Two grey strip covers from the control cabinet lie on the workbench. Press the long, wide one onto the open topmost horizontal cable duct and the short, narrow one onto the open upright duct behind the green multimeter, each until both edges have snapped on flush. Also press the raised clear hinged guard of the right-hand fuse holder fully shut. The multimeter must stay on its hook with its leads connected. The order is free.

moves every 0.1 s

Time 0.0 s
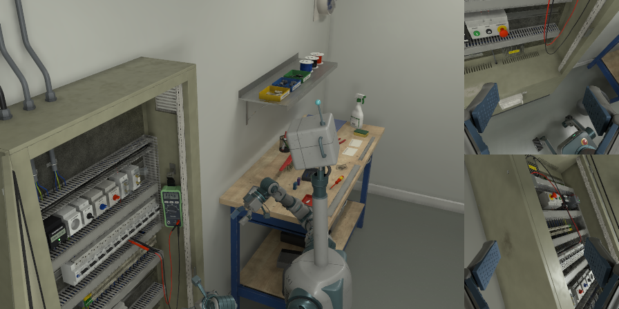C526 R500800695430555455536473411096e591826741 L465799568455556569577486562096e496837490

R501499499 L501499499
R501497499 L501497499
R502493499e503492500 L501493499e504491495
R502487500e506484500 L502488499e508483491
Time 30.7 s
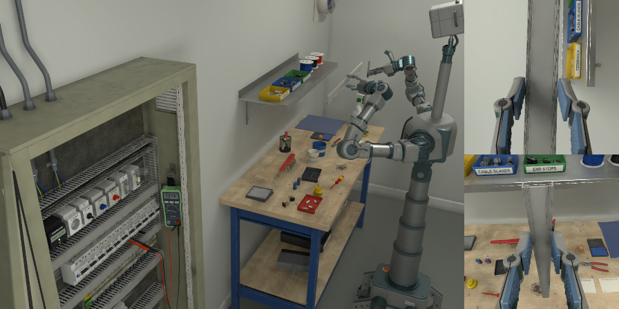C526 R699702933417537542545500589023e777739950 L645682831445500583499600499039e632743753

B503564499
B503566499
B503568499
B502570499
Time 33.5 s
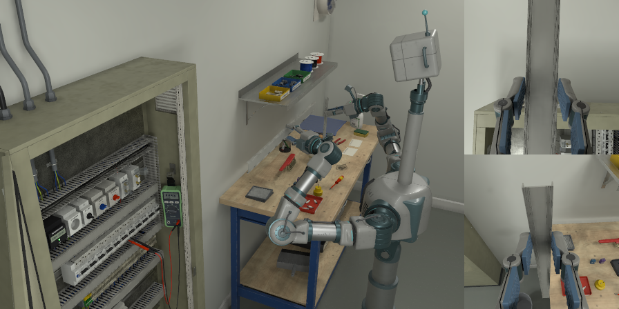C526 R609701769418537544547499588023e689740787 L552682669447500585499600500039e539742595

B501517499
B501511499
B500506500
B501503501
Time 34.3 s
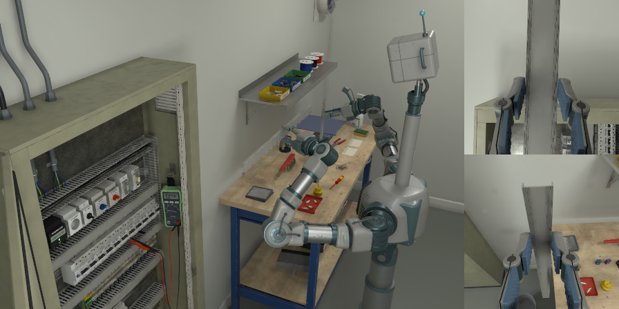C526 R604702766418537543547501588023e682740780 L548682665447500584499600499039e532742587

B519532500
B522538500
B525543500
B528546500
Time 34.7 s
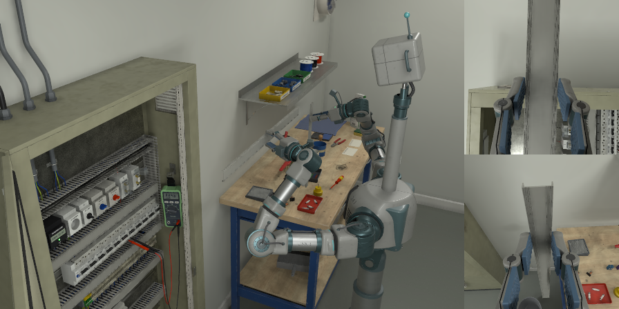C526 R587702754418537543547500588023e663739771 L530682653446500584499600500039e517744575

B531549500
B533553500
B534557500
B536559500
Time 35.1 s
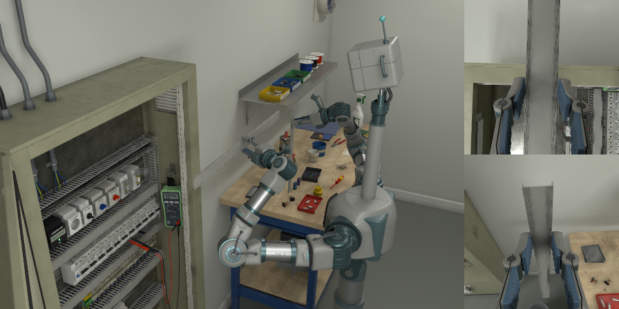C526 R564702741418537543547500588023e642739757 L507682640447500585499600500039e494743563

B537561500
B538562500
B537563500
B537562500
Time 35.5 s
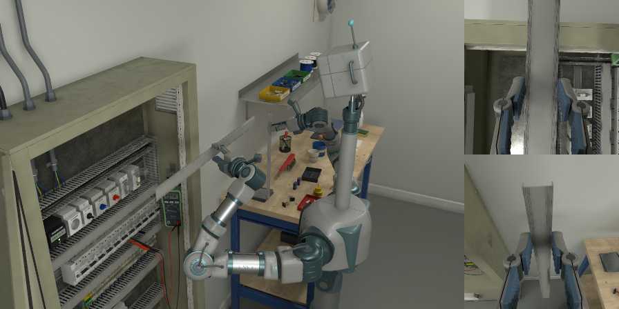C526 R537702724418537544547500588023e616739741 L480682623447500585499600500039e467743547

B536560500
B535558500
B533555500
B531551500
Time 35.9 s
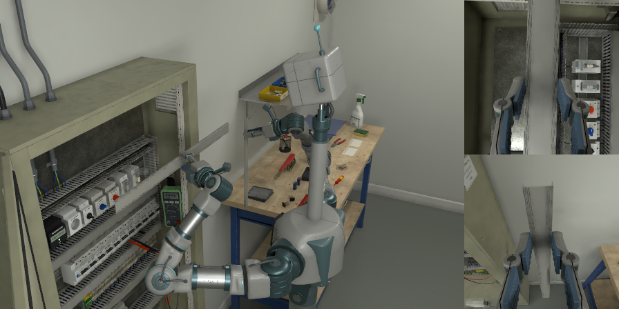C526 R512701709418537544547500588023e592740726 L455682608447500585499600500039e442742533

B529548500
B526544500
B523538500
B520532500
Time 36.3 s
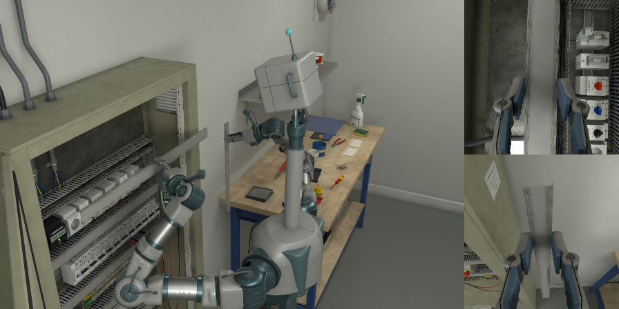C526 R492701697418537544547499588023e573740714 L436683596447500585500600500039e423742522

B516527500
B512521500
B508514500
B505507500
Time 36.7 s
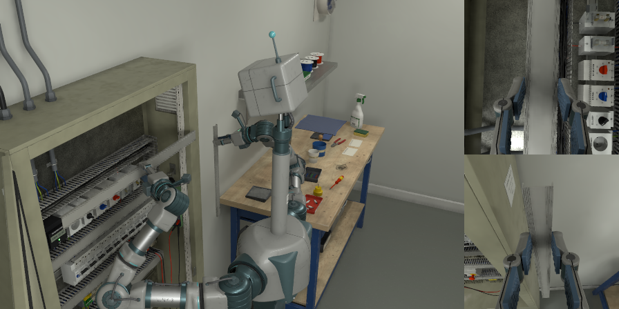C526 R483701691418537544547499588023e564740708 L426683590447500585500600500039e413742516

hold
hold
hold
hold
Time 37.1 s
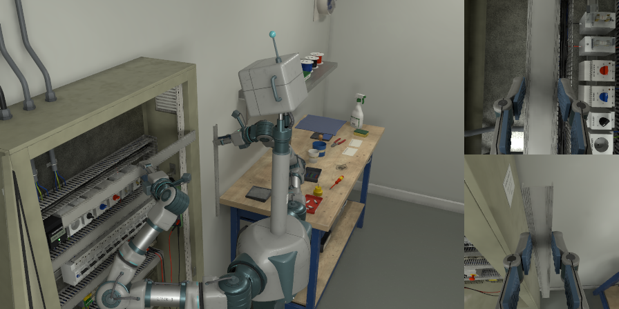C526 R483702692418537544547500588023e564740708 L427682591447500585499600500039e413742516

hold
hold
hold
L500499496
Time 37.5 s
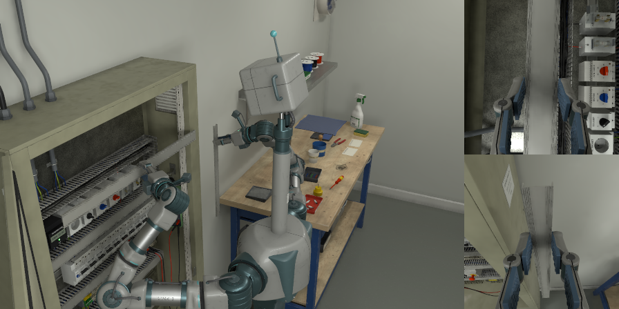C526 R483702692418537544547500588023e563740708 L427682591447500585499600500039e413742515

hold
hold
L495502501501500501500
L488506503501500502500
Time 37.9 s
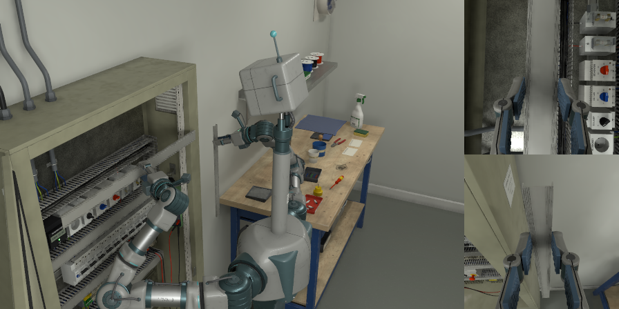C526 R483702692418537544547500588023e563740708 L426683591447499585499600500039e413743515

L478513506502500504500
L469519508503499506500
L462523510504499507500
L459524511505499507500
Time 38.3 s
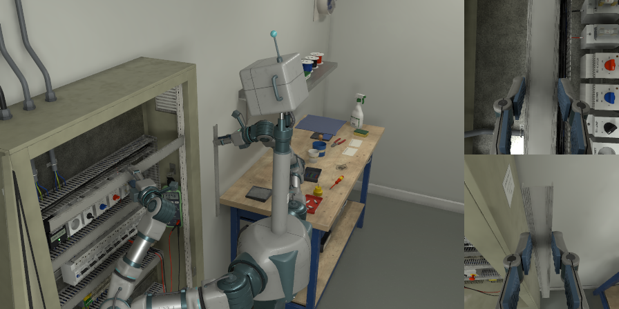C526 R483702692418537543547500588023e563740708 L413691596446492584491600504039e414758511

L461522511504499507500
L465519511503499506500
L470513510502500504500
L475507510502500502500
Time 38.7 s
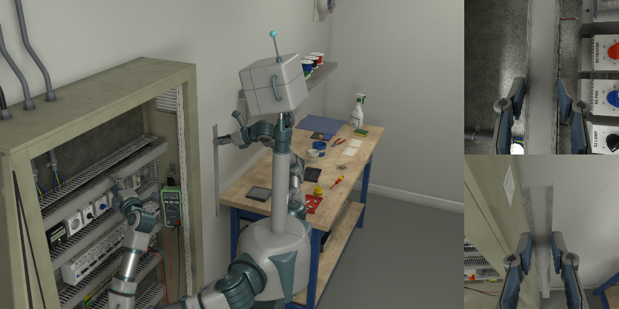C526 R483702692418537544547500588023e563740708 L397699602447484583483598508039e417771508

L479503509e501508509
L482501507e500505510
L487500505e500502506
L493499502
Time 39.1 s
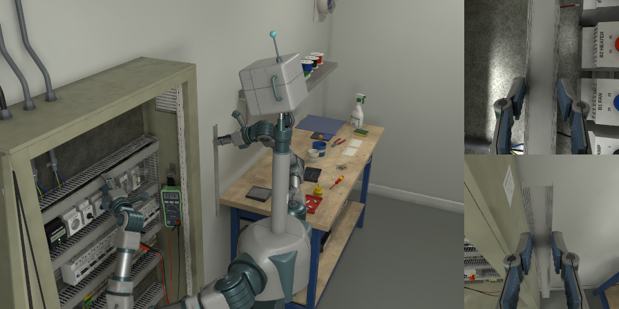C526 R483702692418537544547500588023e563740708 L389701606447483583483598509039e417773511

L498499500
L500499498
hold
hold
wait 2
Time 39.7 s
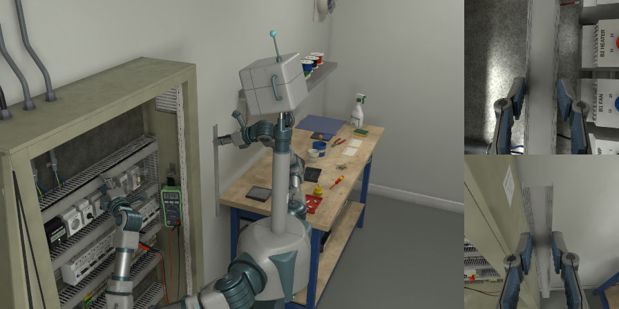C526 R483702692418537544547500588023e563740708 L388701606447483583483598509039e417773512

hold
L501497497
hold
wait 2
L500500499
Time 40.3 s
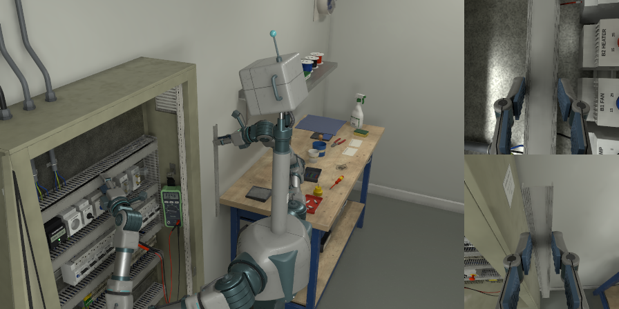C526 R483702692418537544547500588023e563740708 L388700606447483583483598509039e417773511

L498502500
L497502500500499500500
L497501499
L498500499
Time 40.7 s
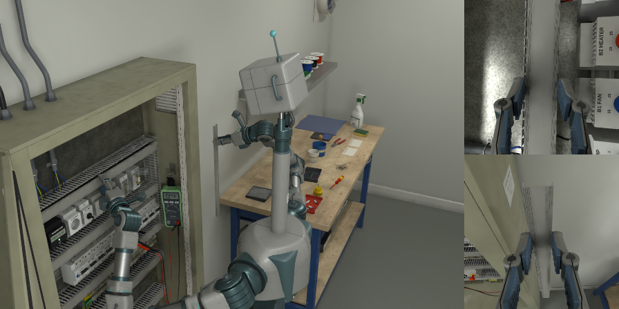C526 R483702692418537544547500588023e563740708 L386702607446483583483598509039e417773512

L499499499
L498498498
L497498496
L496498493
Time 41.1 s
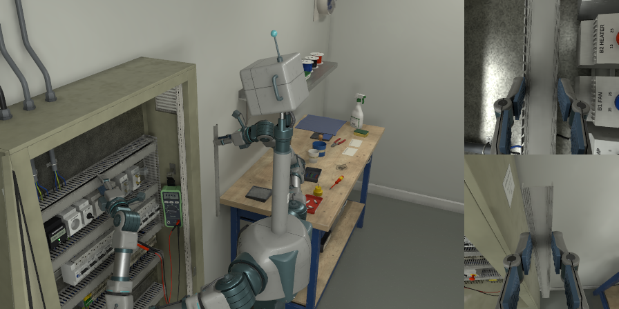C526 R483702692418537544547500588023e563740708 L386702606446483583483598509039e417773512

L496499492500500500500
L496498492
L496496492
L496495492
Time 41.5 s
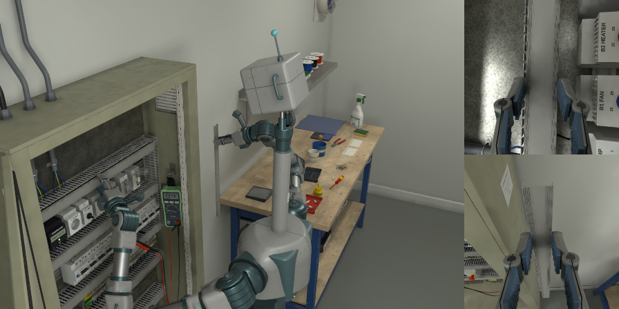C526 R484702693418537544547500588023e563740708 L385701606447483583483598509039e417773510

L496495492
L495495493
L495495493
L494495493499499499500
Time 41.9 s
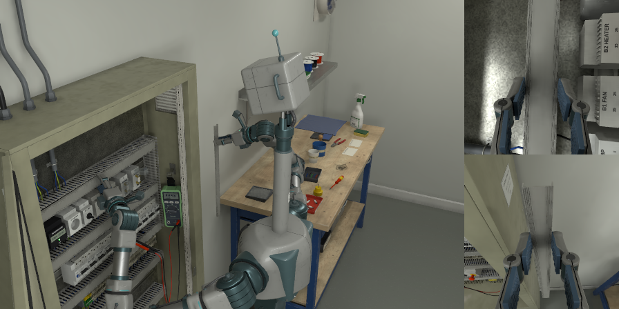C526 R484702692418537544547500588023e562739708 L385700606447484583484598509039e417772510

L494495493497498497500
L494495493497498495500
L494495493497498494500
L494498494496498493500
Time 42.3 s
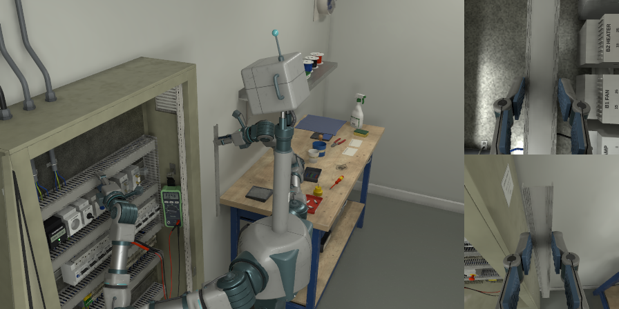C526 R484702692418537544547500588023e562739708 L385699606446493584493600503040e415767511

L495498493497499493500
L495499493497499493500
hold
hold
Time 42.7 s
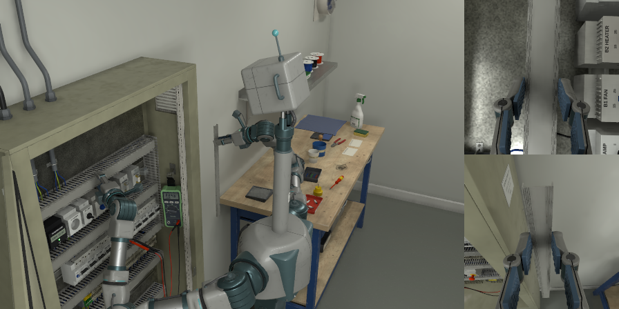C526 R484702692418537543547500588023e562739708 L385699606446498584498600501039e415764512

L495499494
L493500495
L490501497
L489502498
L488503499
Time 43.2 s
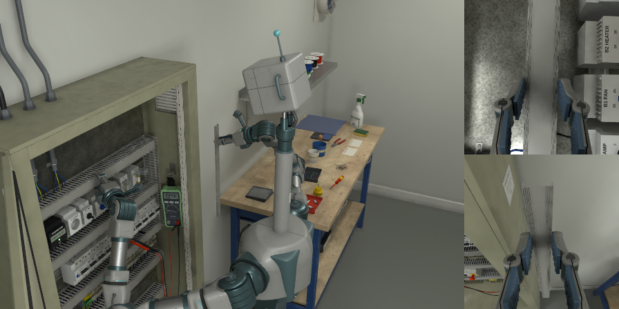C526 R484702692418537544547500588023e562739708 L385699606446499584499600501039e415764512

L487504500
L486504501
L485505502
L484505502
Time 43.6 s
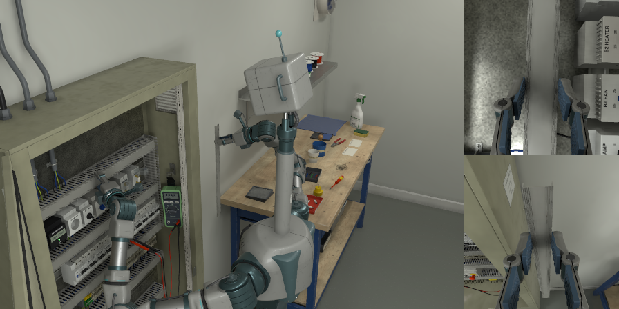C526 R485701691418537544547500588023e562739708 L385699606446499584499600501039e415764513

hold
L483504503
hold
hold
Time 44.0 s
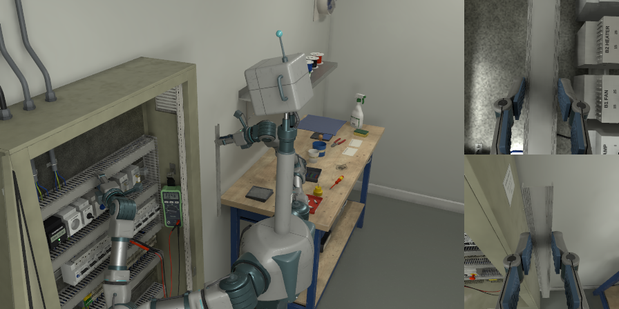C526 R485701691418537544547500588023e562740708 L385699607446499584499600501039e415764513

hold
L493504499
L501504497499498499516
L503504497
L504504497
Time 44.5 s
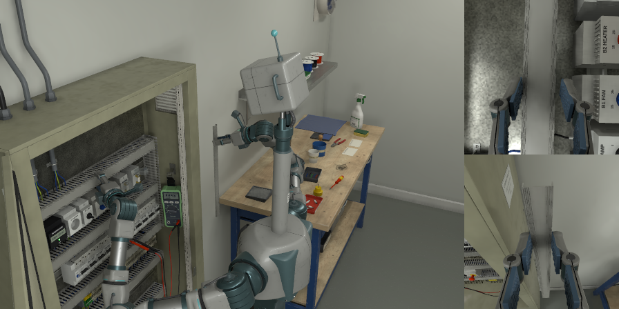C526 R482702693418538543547500588023e562740708 L384700607445500584500600500052e415764512

hold
R505497496 L506497497
R502498494 L510497497
R499500490 L516498498500500499500
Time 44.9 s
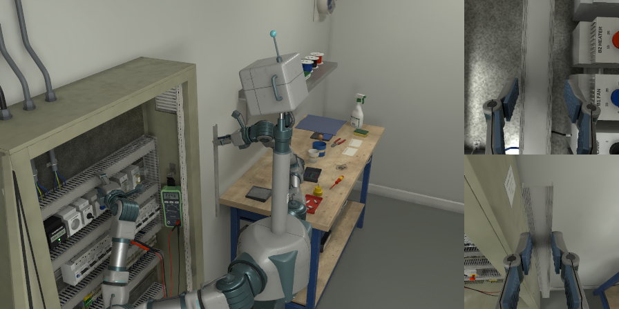C526 R483702691418537544547500588023e562739708 L386700606445500584500600500055e414764513

R496501481 L525498503499500497500
R494501473500501500500e483486499 L533497509498501495460
R492501465e484478498 L538496519497502492460
R492501460e480474496 L538495528495502489460
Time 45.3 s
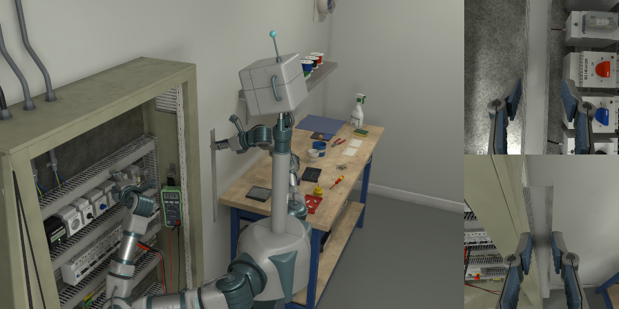C526 R480703681419537545548500588023e556734708 L399700611446506584507600497041e413760519

R491502458500500500500e478472495 L536495536495503489460
R491504459e476469490 L533497539495503490477
R491503459500501500500e477467489 L527499542497502492500
R491502459e479465486 L521499544498501495500
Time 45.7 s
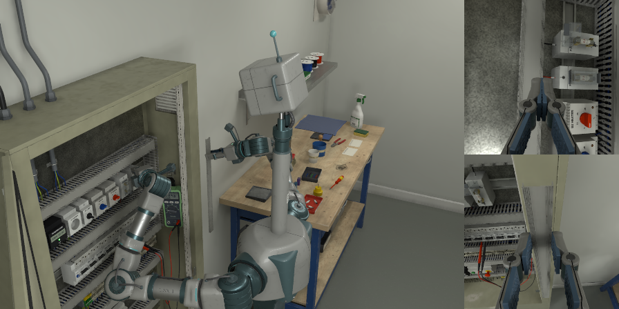C526 R476705664419537546549500587023e546720704 L413699628451520585522597490000e414750538

R492502462e485466484 L515500543499501497500
R493501468e491470484 L511500539
R495500477e494479488 L507500530
R498500484e496488492 L504499519
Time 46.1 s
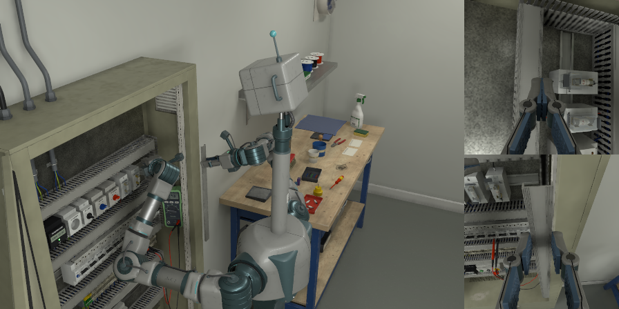C526 R473706651419537546550500587023e541707698 L418700646452522585524596488000e418746552

R500499491500500500500e498495496 L502499507
R500498496 L501499500
hold
hold
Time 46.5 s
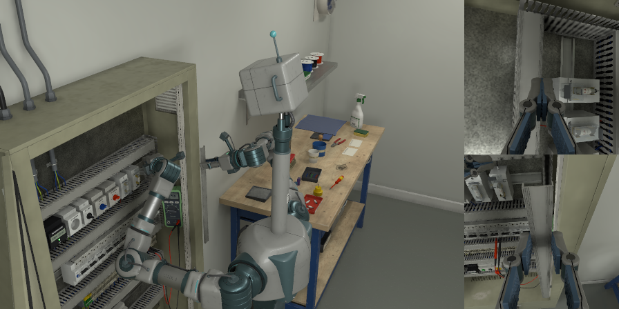C526 R473706649419537546550500587023e540705697 L418700648452522585524596489000e419746553

hold
hold
R501498497
R502498495
hold
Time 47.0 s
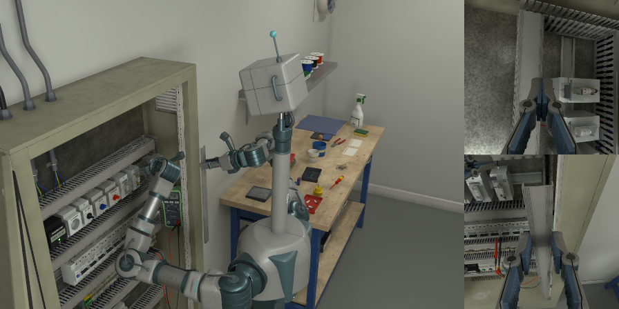C526 R473706649419537546550500587023e540705697 L418700648452522585524596489000e419746553

R501498496
hold
hold
L501505498500500501500
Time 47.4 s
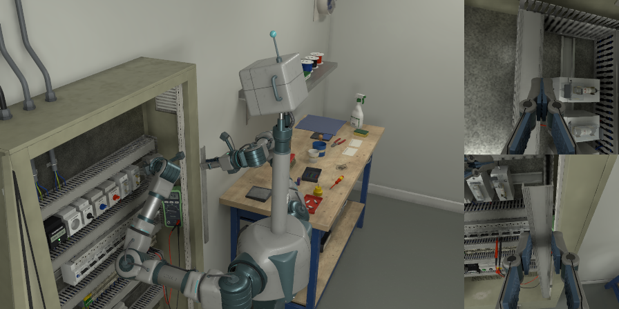C526 R473706648419537546550500587023e540704696 L418700648452522585524596489000e419746553

L500512498501501501500
L501520497501502501500
L502524497
L503526496
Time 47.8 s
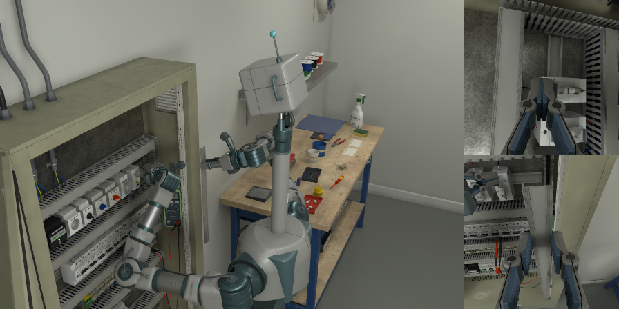C526 R473706648419537546550500587023e540704696 L418710648453521586523597489000e418753550

L504525496
L504523497
L502521498
L499519499
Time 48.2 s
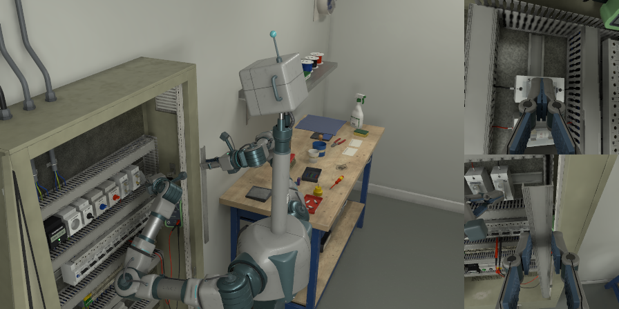C526 R473706648419537546550500587023e540704696 L419719647453520586522597489000e418761547

L496518500
L495514501e502514497
L494511501e502512498
L493508502e502509499
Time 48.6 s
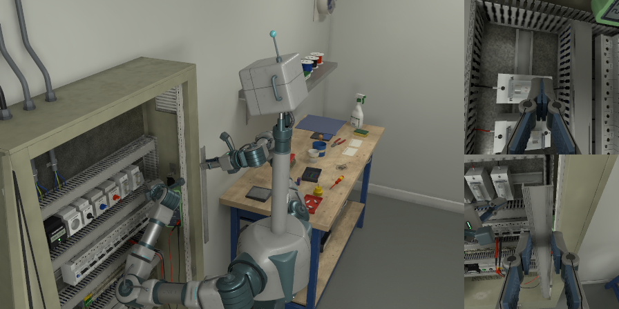C526 R473706648419537546550500587023e540704696 L416726649454521586523597489000e419767546

L493506502
L494503501
L496502500
L497501500
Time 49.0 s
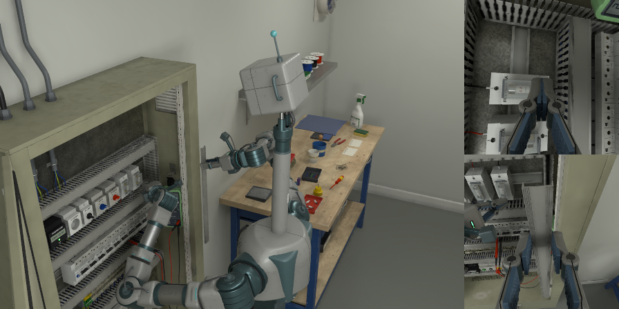C526 R473706648419537546550500587023e540704696 L415728649454520586522597489000e419768545

hold
hold
hold
R496493500e505497499 L500501498
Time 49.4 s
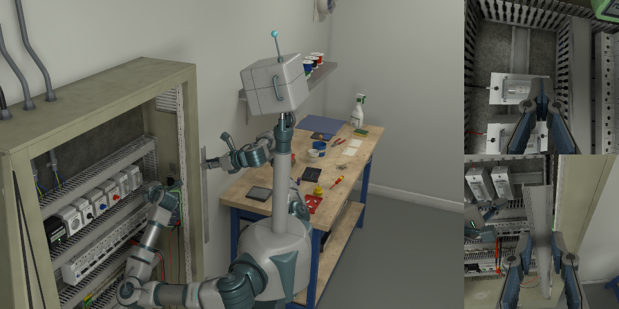C526 R473706648419537546550500587023e540704696 L415728649454520586522597489000e419769545

R492485501e510491496 L503502496
R487474502e512485492 L508502493500501500500
R484464502e504484490 L513502490500501501500
R481457502500501501500e494486490 L515503489501503502500
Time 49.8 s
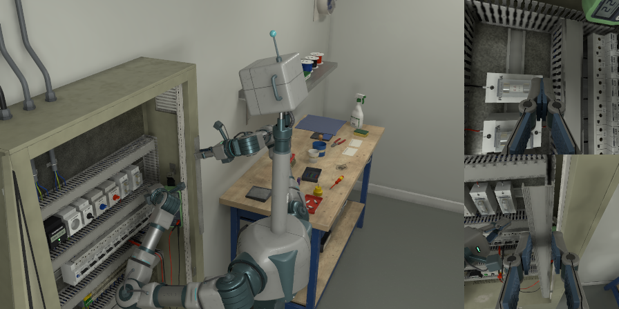C526 R466694651420538546550500587023e543698693 L418730647454520587521597489000e419770544

R477455504e487488489 L512506491501504502500
R472459507e485491490 L507509495502506503500
R468464510500500501500e483493491 L503509499503508504500
R464470514e481496492 L502510500504509504500
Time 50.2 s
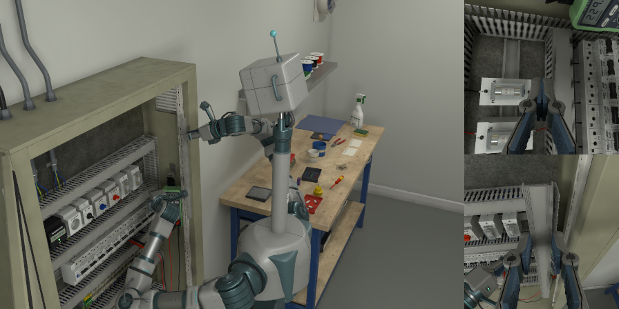C526 R454678655420538547551500586023e537693688 L421734646462515591515598490000e419775539

R460476516e480498492 L502510501504509505500
R459481518 L502511501504509505500
R461484518 L502511501504509505500
R464488517 L502510501504509505500
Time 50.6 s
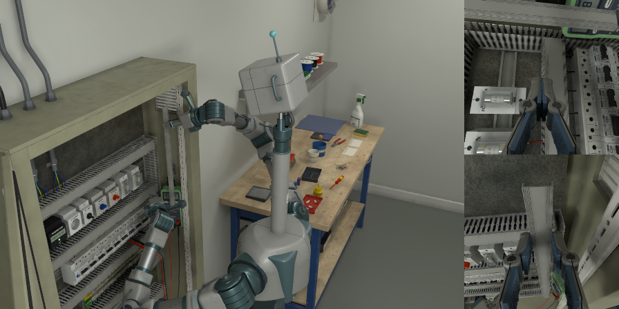C526 R436670663420538547551500586023e529693685 L421739647474507596507600495000e420781532

R467493515 L501510501504508504500
R472496514501499501500 L501509500503508504500
R476498512 L502507500503507504500
R483499508500499501500 L502504500502505503500
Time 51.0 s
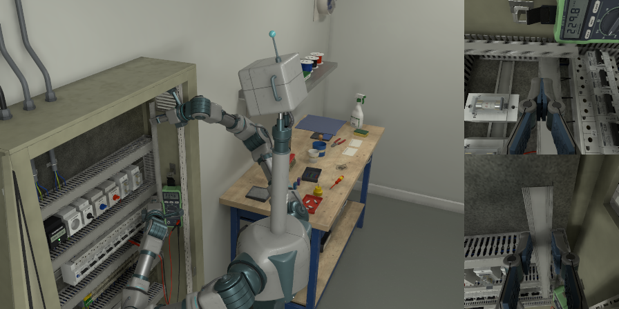C526 R424669670420537547550500586023e522694683 L421743648484501599501600499000e420783527

R490499505500499501500 L502502500501503502500
R496498502 L502500499
L502499499501501500500
R502499498
